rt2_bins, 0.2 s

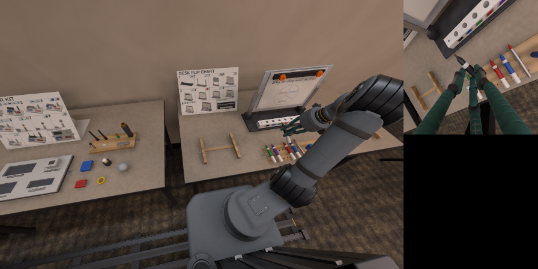R 404 -387 134, 36 13 -92, 12 -99 -9, 26. Base. Camera 13 156 733, 60 -11 -79, -17 -98 0

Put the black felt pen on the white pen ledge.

0 142 128 136 135 101 135 222 128 128 128
